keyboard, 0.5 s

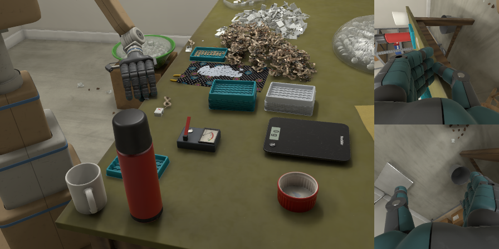R -532 540 406, 0 100 0, 88 0 47, 156, tips 0 -96 181, 43 93 184, 14 93 184, -14 93 184, -43 93 184. L -208 672 1189, 16 42 -89, -5 91 42, 0, tips 0 2 178, 43 -18 183, 14 -18 183, -14 -18 183, -43 -18 183. Camera 1413, -4 56 83, 100 7 0

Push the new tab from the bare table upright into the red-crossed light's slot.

L> r4 s1 thumb 0 3 0 ring 0 1 0
